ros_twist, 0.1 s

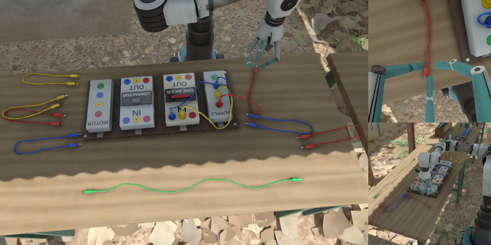R 466 158 111, 0 0 -100, -74 -68 0, 25, tips 0 -19 200, 16 9 199, -16 10 199. Base. Camera 1069 -156 876, -44 2 -90, 8 100 -2

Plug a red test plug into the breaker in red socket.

twist: {linear: {x: -0.041, y: 0.039, z: -0.120}, angular: {x: -0.01, y: -0.01, z: 0.41}}
gripper: {position: 0.025}
thumb: {thumb_x: 0.000, thumb_y: 0.000, thumb_z: 0.000}
index: {index_x: 0.000, index_y: 0.000, index_z: 0.000}
middle: {middle_x: 0.000, middle_y: 0.000, middle_z: 0.000}
cmd_vel: {linear: {x: 0.000, y: 0.000}, angular: {z: 0.00}}
